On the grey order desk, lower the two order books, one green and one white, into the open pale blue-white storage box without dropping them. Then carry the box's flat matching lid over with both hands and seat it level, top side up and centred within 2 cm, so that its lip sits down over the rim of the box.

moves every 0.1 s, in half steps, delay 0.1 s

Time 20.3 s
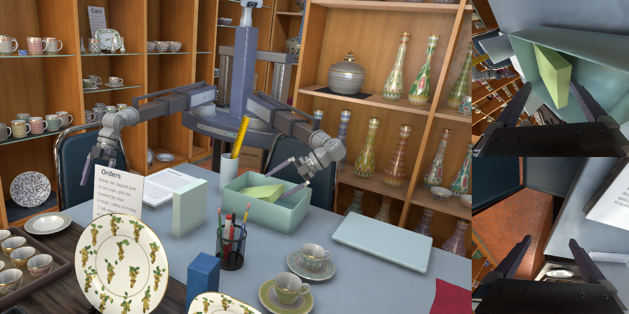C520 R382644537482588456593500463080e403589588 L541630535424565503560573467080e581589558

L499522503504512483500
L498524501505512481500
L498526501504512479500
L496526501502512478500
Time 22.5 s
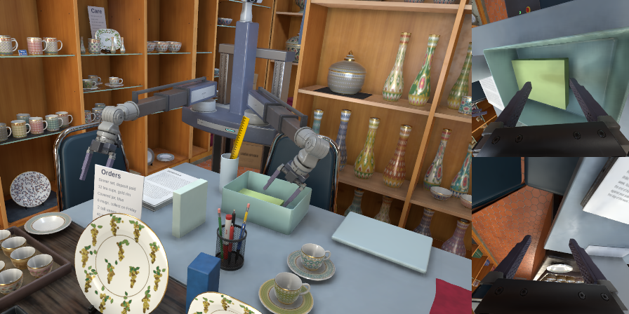C520 R382637537482588455593500463080e403582589 L544637534457587524576549458080e565582544

R499442503e500454504 L499442503e501454497
R499442503e499454503 L499442503e502454499
R500442500e498454501 L499442503e500454500
R500440500e499454503 L500440500e503454497
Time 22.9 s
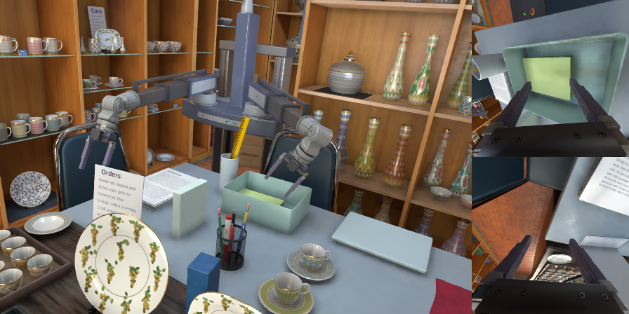C520 R382627537481587454593500463080e403572589 L544627534457587524576550458080e565572544

R500442500e498454501 L498442501e502454499
R499442503e499454503 L498440501e502454499
R499442503e499454503 L499442503e502454499
R499444503e499454503 L499442503e502454499
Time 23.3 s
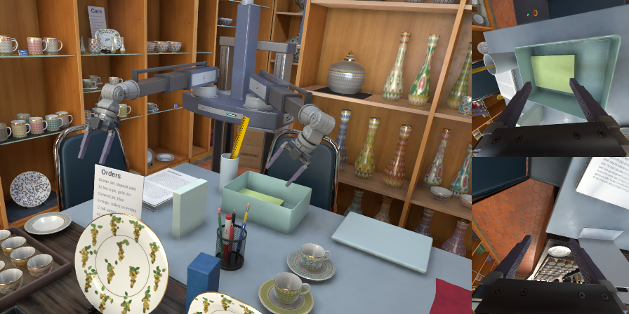C520 R382617537481587454593500463080e403562589 L544617534457587524576550458080e565562543

R499442503e499454503 L499442503e502454499
R499444503e499454503 L498442501e502454499
R499446503e497454499 L500446500e500454500
R500456500e497454493 L501456502e495454504
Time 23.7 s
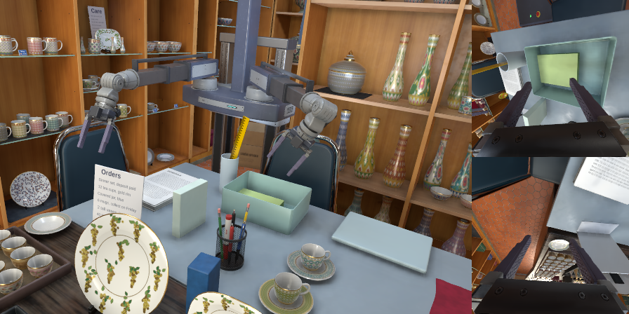C520 R382607537481587454593500463080e403552589 L544607534457587524576550458080e565552543

R500470500e498468494 L499468503e495468504
hold
R499496503
hold
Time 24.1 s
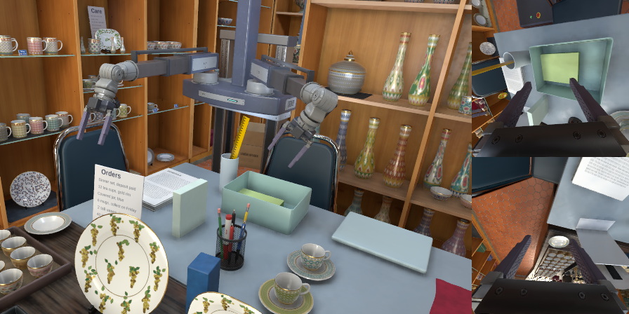C520 R382601537482588456593500463080e403546588 L544601534458588524577548458080e565546544

hold
hold
L485502489497500497480
L467506477493500492500
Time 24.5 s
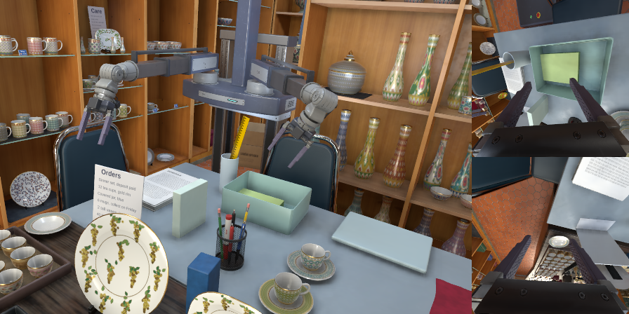C520 R382601537482588456593500463080e403546588 L544601534458588524577548458080e565546544

L445512460488500487500
L432514450487498484500
L424514444485498484500
L417512445483498485500
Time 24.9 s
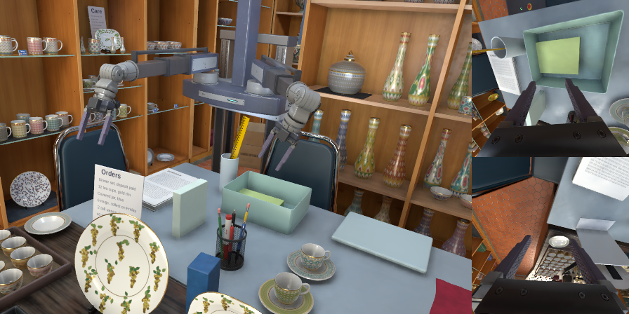C520 R382601537482588456593500463080e403546588 L532604525466593516581537455060e553546540

L417510449481500486500
L415508450480500487500
L417504454480500489500
L413502455481500490500
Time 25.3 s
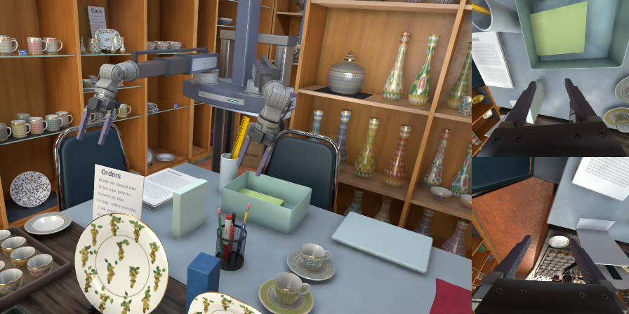C520 R382601537482588456593500463080e403546588 L515607514475597504584523451060e533546537

L409500457479502491500
L409498461480502493500
L409496466478502494500
L409494467479502496500
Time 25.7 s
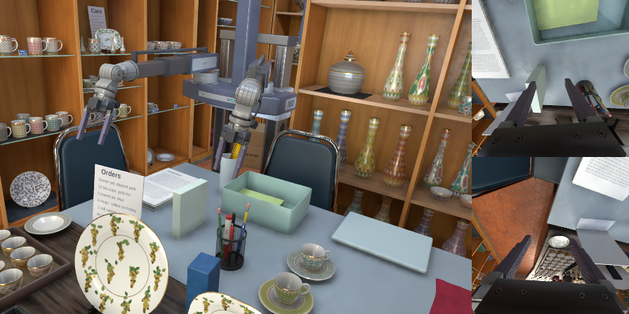C520 R382601537482588456593500462080e403546588 L496607505481598491584511448060e513546536

L413492472481502497500
L424492477484502498500
L438492484487502499500
L455492490489500500500
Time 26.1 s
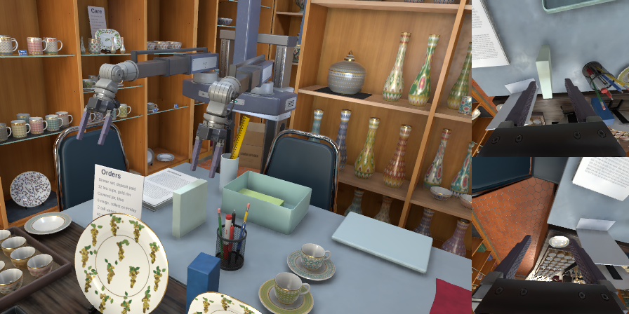C520 R382601537482588456593500463080e403546588 L481607500484597480584503446060e497546537

L477494496494500500500
hold
hold
hold
hold
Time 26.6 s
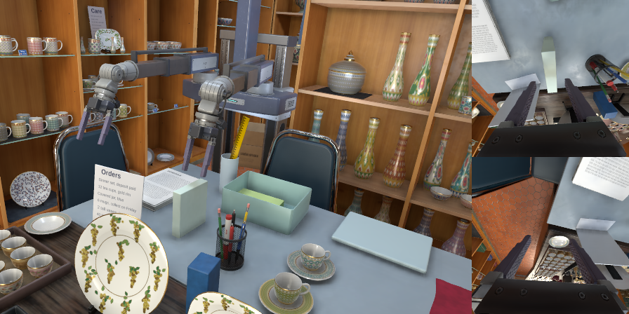C520 R382601537482588456593500463080e403546588 L475606499484596476584500445060e491546538

R501498502 L501498502
R501508502e498512501 L501508502e500512500
R501524502e498526501 L501522502e500526500
R500536500e498538501 L500536500e500538500
R498534501e498538501 L500534500e498538501
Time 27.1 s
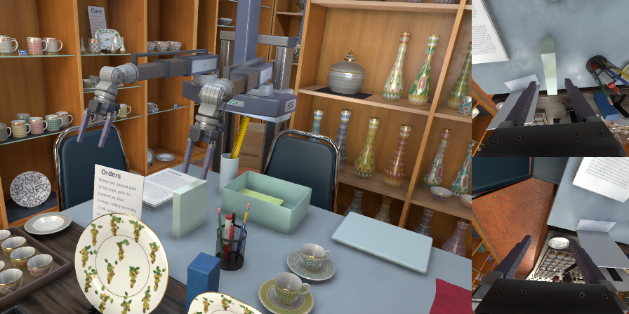C520 R382604537482588456593500463080e403548588 L475609499484596476584500445060e492548538

R499520503e498524501 L499520503e498524501
hold
hold
R501496502 L501496502
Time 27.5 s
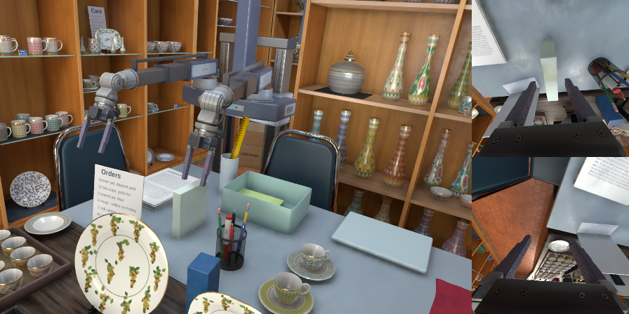C520 R382608537482588456593500463080e403553588 L475613499484596476584500445060e491553538

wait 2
R501500502
R501510502e498512501 L501508502e500512500
R501526502e498530501 L500526500e500530500
R500540500e498542501 L500540500e500542500
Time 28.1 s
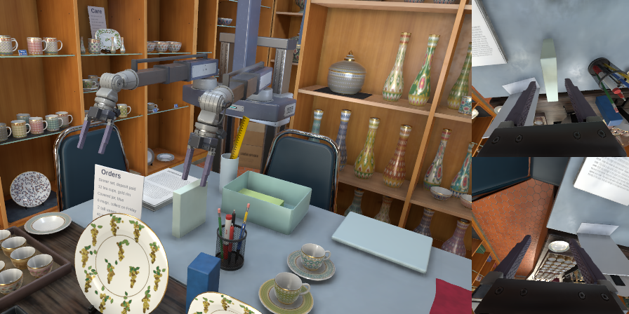C520 R382610537482588456593500463080e403554588 L475615499484596476584500445060e492554538

R500542500e498544501 L500542500e498544501
R501532502e498536501 L499532503e499536503
R501516502e499518503 L499516503e499518503
hold
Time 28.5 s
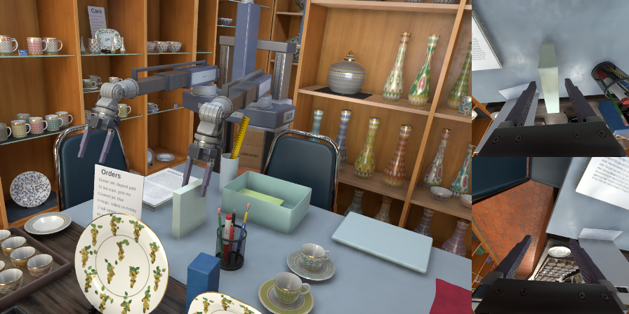C520 R382618537482588456593500463080e403562588 L475623498484596476584500445060e491562538

R499496503
L501494502
L501496502
hold
L501496502500500500460
L501496502500500500460
L501496502500500500460
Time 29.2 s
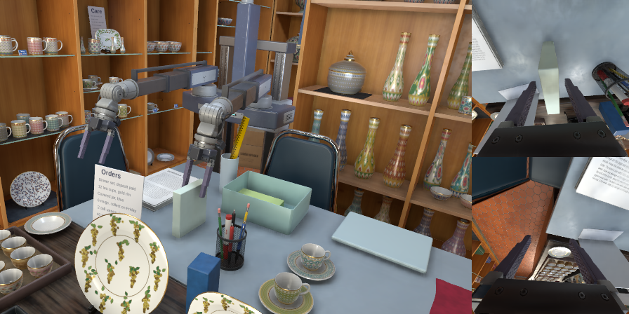C520 R382618537482588456593500463080e403563588 L475623499484596476584500445060e491563538

hold
L501496502500500500460
L501496502500500500460
L501496502500500500465
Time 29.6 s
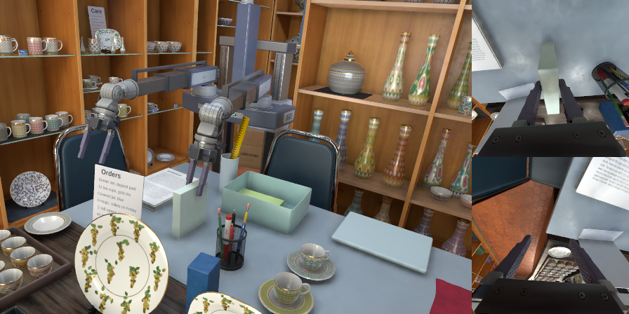C520 R382618537482588456593500463080e403563588 L475623499484596476584500445030e492563538

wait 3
R501494502 L499494503
R501484502e500486500 L499484503e498486501
R501468502e498472501 L499468503e498472501
R501452502e499460503 L501450502e501460504
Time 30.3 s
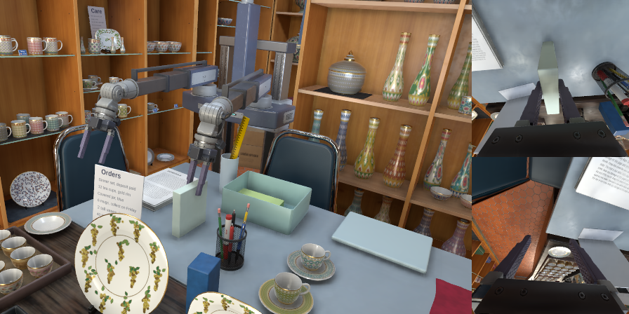C520 R382617537482588456593500463080e403562588 L475622499484596476584500445030e491562538

R501440502e500454506 L501436502e504454509
R501438502e501452508 L501434502e504452509
R499438503e501454508 L501434502e503454507
R499440503e500454504 L501436502e501454504
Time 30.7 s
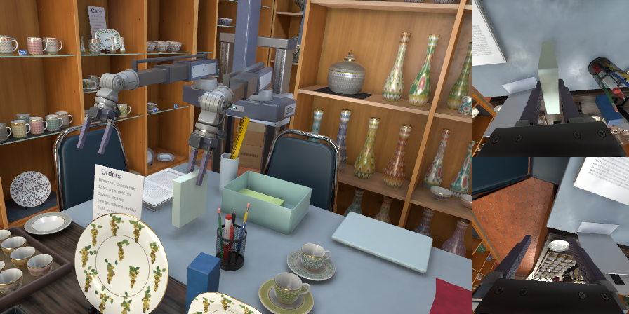C520 R382607537481587454593500463080e403553589 L475613498483595475584500445030e492553539

R499442503e499454503 L501438502e499454503
R501442502e501454502 L500436504e500454504
R501442502e501454502 L500438504e500454504
R501448504e499454498 L499442503e497454499
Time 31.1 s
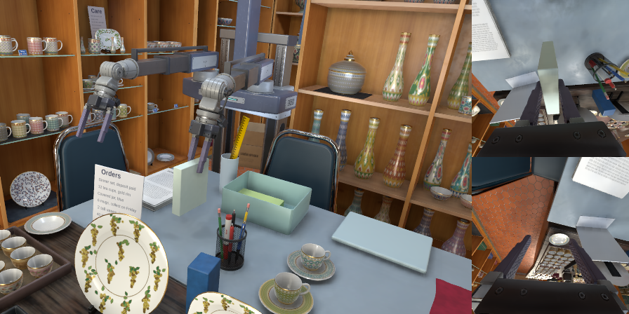C520 R382597537481587454593500463080e403543589 L475603498483595474584500445030e492543539

R501462504e496460495 L501458502e496460495
R501480502 L501476502
hold
hold
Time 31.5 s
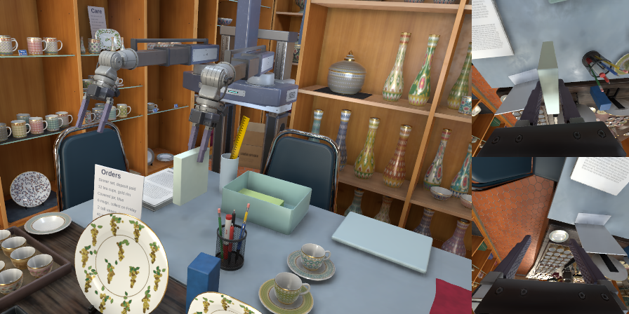C520 R382590537482588456593500463080e403535588 L475595499484596476584500445030e492535538

hold
hold
L517494493503498503500
R499496503 L537496485510496509500
